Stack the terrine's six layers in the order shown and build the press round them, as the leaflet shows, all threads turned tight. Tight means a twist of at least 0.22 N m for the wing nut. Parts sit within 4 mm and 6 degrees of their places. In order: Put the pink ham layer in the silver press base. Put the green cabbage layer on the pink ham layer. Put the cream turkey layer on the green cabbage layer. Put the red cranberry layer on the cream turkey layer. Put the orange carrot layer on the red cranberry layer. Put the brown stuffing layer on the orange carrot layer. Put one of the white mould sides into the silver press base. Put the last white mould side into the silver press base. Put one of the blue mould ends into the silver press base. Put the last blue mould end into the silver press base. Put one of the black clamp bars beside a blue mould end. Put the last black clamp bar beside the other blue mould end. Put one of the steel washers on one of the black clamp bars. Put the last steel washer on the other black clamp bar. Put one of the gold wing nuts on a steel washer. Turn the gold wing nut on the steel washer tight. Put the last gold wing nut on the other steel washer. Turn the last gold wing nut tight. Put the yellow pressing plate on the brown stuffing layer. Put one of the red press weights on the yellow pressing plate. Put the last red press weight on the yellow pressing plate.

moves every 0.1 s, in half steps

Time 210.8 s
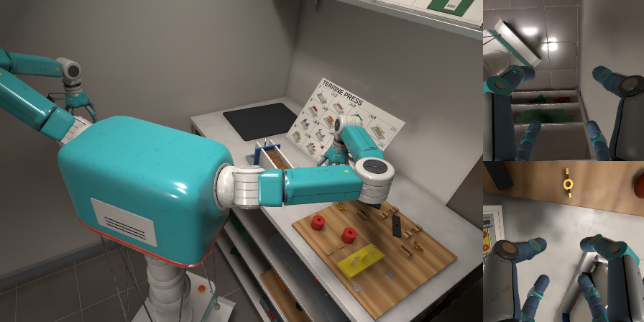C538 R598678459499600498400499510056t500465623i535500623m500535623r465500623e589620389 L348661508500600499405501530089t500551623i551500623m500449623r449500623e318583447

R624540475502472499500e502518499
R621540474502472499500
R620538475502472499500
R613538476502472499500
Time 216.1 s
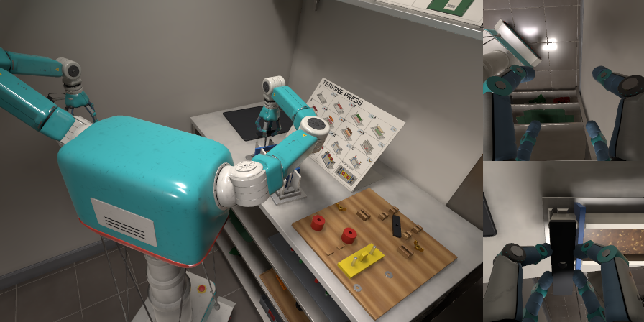C538 R537669515500600500460500408035t500474623i523500623m500523623r474500622e562625448 L347661508500600499405501530089t500551623i551500623m500449623r449500623e318583446

R495512503500500500500i489498496m499488495r512498495
Ri489498496m499489496r512498496
Ri489498496m499489496r512498496
Ri489498496m499489496r512498496
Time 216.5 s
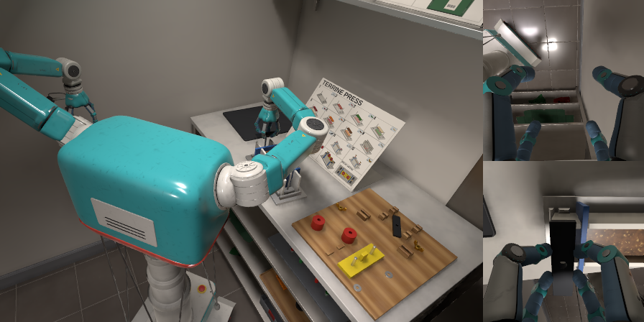C538 R537670515500600500459500409035t500474623i523500623m500523623r474500622e562626448 L348661508500600499405501530089t500551623i551500623m500449623r449500623e318583446

R501498497t500509496i489498496m498489495r512498495
R500502496502500499500i489498496m498489495r512498495
R498504496504500498500i489498496m498489495r513498495
R498506496i489498496m498489496r512498496
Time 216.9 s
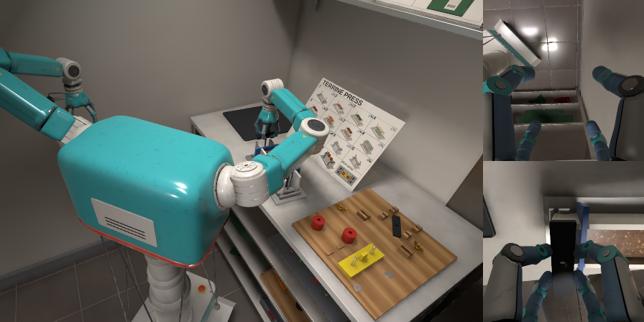C538 R537671515501600502460502409035t500475622i523500623m500523623r474500622e562626448 L348661508500600499405501530089t500551623i551500623m500449623r449500623e318583447

R501508497502500499500i489498496m498489496r512498496
R501508497i489498496m498489496r512498496
R499506498i489498496m498489496r512498496
R499506498i489498496m498489496r512498496
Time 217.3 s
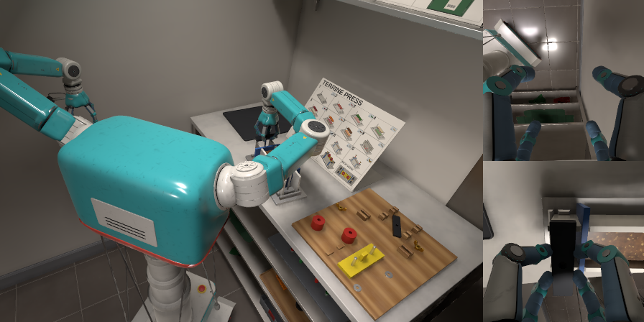C538 R537673515501600502460503409035t500475622i523500623m500523623r474500622e563627447 L348661508500600499405501530089t500551623i551500623m500449623r449500623e318583447

R499508498i489498496m498489496r512498495
R499508498i489498496m498489496r513498495
R499506498i489498496m498489496r513498495
R500506500i489498496m498489496r512498496
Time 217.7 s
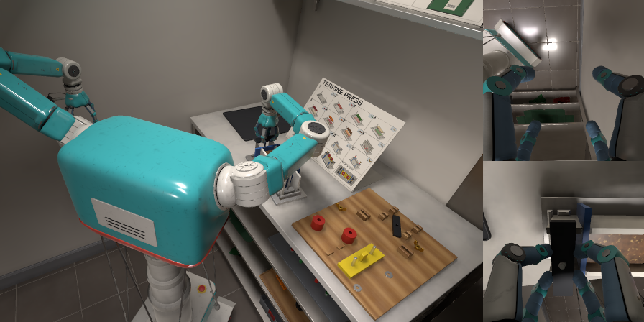C538 R537676515501600502460503409035t500475622i524500623m500523623r474500622e563629447 L348661508500600499405501530089t500551623i551500623m500449623r449500623e318583447

R500508500i489498496m498489496r512498496
R499508498i489498496m498489496r512498496
R499506498i489498496m498489496r513498495
R499506498i489498496m498489496r513498495
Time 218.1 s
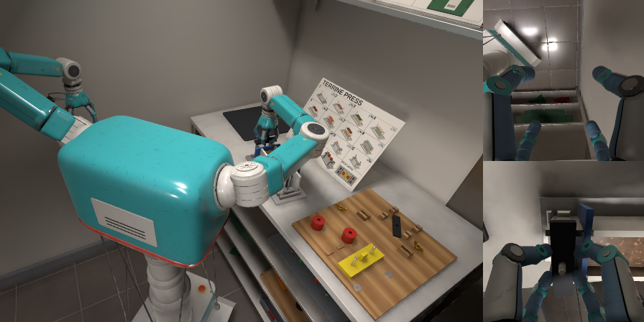C538 R537678515501600502460503409035t500475622i524500623m500523623r474500622e563630447 L348661508500600499405501530089t500551623i551500623m500449623r449500623e318583447

R499506498i489498496m498489496r513498495
R499504498i489498496m498489496r513498496
Ri489498496m498489496r513498496
Ri489498496m498489496r512498496
Ri489498496m498489496r513498495
Rt500507497i492498497m499492497r510498496
Rt500502499i497499499m500497499r503499499
Rt500499500i501500500m500501500r499500500
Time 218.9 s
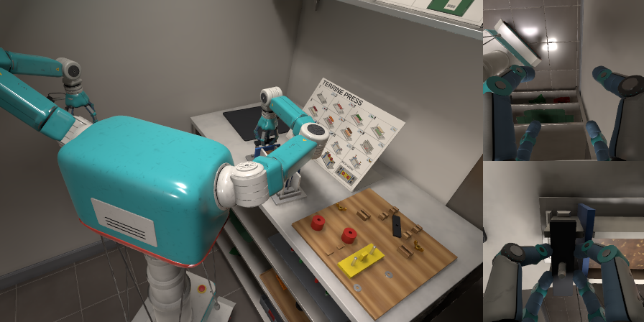C538 R537679515501600502460502409036t500474622i524500623m500524623r474500622e563630447 L348661508500600499405501530089t500551623i551500623m500449623r449500623e318583447

Rt500498500i502500500m500502500r498500500
Rt500497500i503500500m500503500r497500500
Rt500496500i504500500m500504500r496500500
Rt500494500i508500500m500508500r495500500
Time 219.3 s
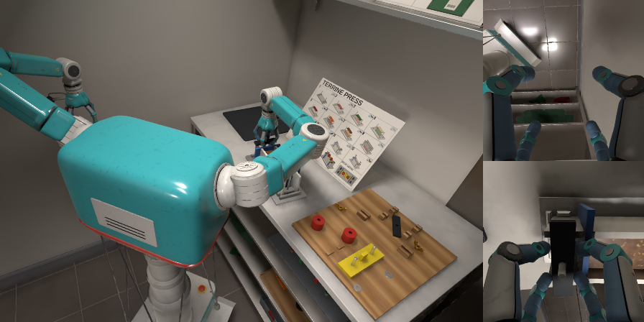C538 R537679515501600502460503409044t500470622i528500623m500528623r470500623e563630447 L348661508500600499405501530089t500551623i551500623m500449623r449500623e318583447

Rt500497500i506500500m500506500
hold
hold
R500494500t500500501m500503501
R499474498
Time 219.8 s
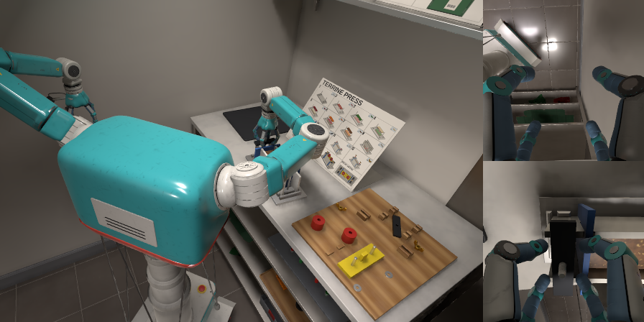C538 R537679515501600502459503409051t500467623i533500623m500532623r467500623e563630447 L348661508500600499405501530089t500551623i551500623m500449623r449500623e318583447

R504452494
R527440477
R554440457m500500499
R581454434
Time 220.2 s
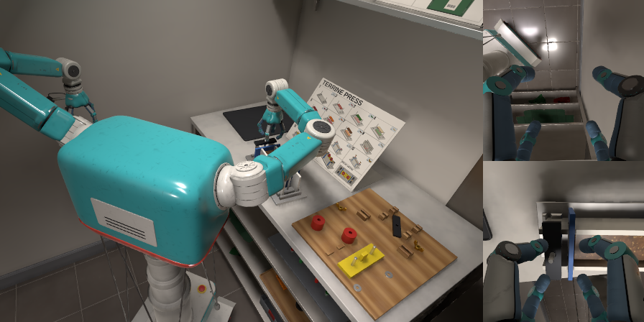C538 R543668510501600502460503409052t500467623i533500623m500533623r467500623e568625443 L347661508500600499405501530089t500551623i551500623m500449623r449500623e318583447

R596472420
R603482416
R603484416m500500501
R603484416
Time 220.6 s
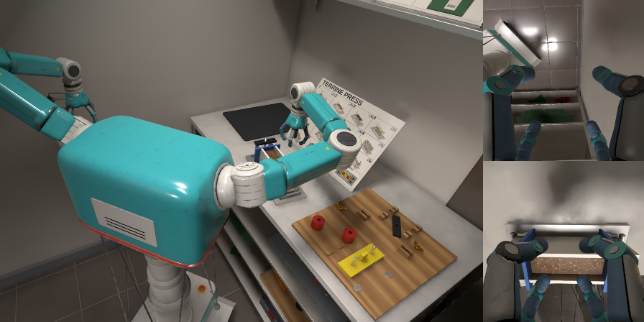C538 R564663493501600503460503409052t500467623i533500623m500533623r467500623e581622423 L348661508500600499405501530089t500551623i551500623m500449623r449500623e318583447

R601484417
R601484417
R601484417
R603484416e511476416
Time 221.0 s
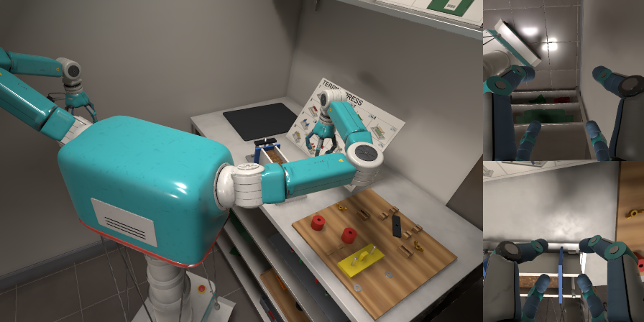C538 R587660475501600502460503409052t500467623i533500623m500533624r467500623e587619403 L348661508500600499405501530089t500551623i551500623m500449623r449500623e318583447

R601484417e505476421
R595488422e500480435
R583494433
R556506456
